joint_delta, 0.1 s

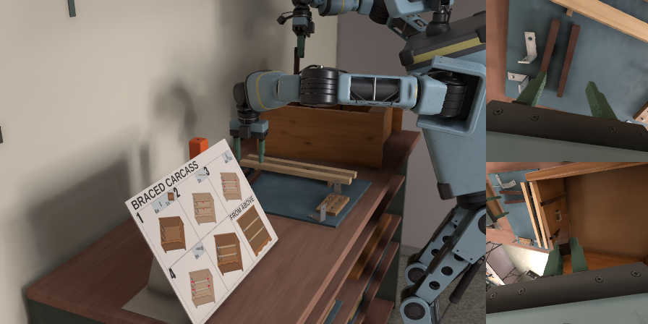R joints 142 38 -113 71 -44 89 27, 552 -233 345, -7 39 -92, 3 -92 -39, 13. L joints 118 29 -112 71 -76 75 -54, 600 220 104, 0 -1 -100, -100 5 0, 66. Torso joints 460. Base. Camera 44 1826 750, 32 -88 -36, -94 -33 -2

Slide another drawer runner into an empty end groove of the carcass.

R541506425471493524661487 L494499497497496494500500 B500500500
